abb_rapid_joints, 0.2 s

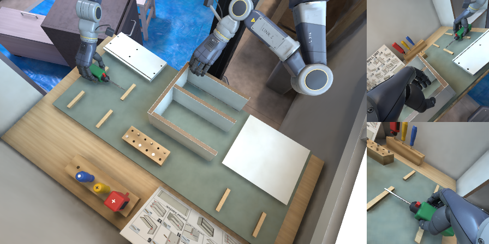R joints 67 70 -115 79 73 -22 20, 536 -288 64, 2 22 -98, 100 7 4, 36, tips 16 20 125, 20 71 126, 4 71 126, -13 70 122, -28 69 109. L joints 40 58 -109 133 18 -91 82, 323 60 177, 0 -7 -100, -98 21 -1, 33, tips 14 -22 124, 21 -71 125, 5 -70 125, -13 -71 122, -28 -73 109. Torso joints 683. Base. Camera 786 240 840, -33 -14 -93, -55 83 7
T_ROB_R: MoveAbsJ [67.1,70.4,-114.5,79.2,73.1,-22.4,20.5], vmax, fine, tool0;
T_ROB_R: g_MoveTo 36.1;
T_ROB_R: Set_thumb [15.9,19.7,124.7];
T_ROB_R: Set_index [20.4,70.9,125.9];
T_ROB_R: Set_middle [3.6,70.7,126.3];
T_ROB_R: Set_ring [-12.6,70.2,122.5];
T_ROB_R: Set_little [-27.5,68.5,109.1];
T_ROB_L: MoveAbsJ [39.6,58.4,-108.9,133.4,17.9,-91.2,81.9], vmax, fine, tool0;
T_ROB_L: g_MoveTo 33.2;
T_ROB_L: Set_thumb [14.5,-22.3,124.2];
T_ROB_L: Set_index [20.8,-70.6,125.2];
T_ROB_L: Set_middle [4.6,-70.4,124.8];
T_ROB_L: Set_ring [-12.5,-71.2,122.1];
T_ROB_L: Set_little [-27.8,-73.0,109.5];
Set_torso [682.8];
Set_base [0.0,0.0,0.0];

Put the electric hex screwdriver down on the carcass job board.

T_ROB_R: MoveAbsJ [67.0,70.1,-114.6,78.7,72.8,-22.2,20.4], vmax, fine, tool0;
T_ROB_R: g_MoveTo 20.8;
T_ROB_R: Set_thumb [16.3,53.6,114.4];
T_ROB_R: Set_index [20.7,55.3,122.0];
T_ROB_R: Set_middle [4.8,59.8,122.4];
T_ROB_R: Set_ring [-11.6,66.2,121.7];
T_ROB_R: Set_little [-27.1,66.9,108.8];
T_ROB_L: MoveAbsJ [39.5,58.3,-108.8,133.3,17.9,-91.2,81.9], vmax, fine, tool0;
T_ROB_L: g_MoveTo 33.0;
T_ROB_L: Set_thumb [14.7,-22.5,124.2];
T_ROB_L: Set_middle [4.6,-70.5,124.7];
T_ROB_L: Set_ring [-12.5,-71.2,122.0];
T_ROB_L: Set_little [-27.9,-73.1,109.5];
Set_base [0.2,0.1,0.0];
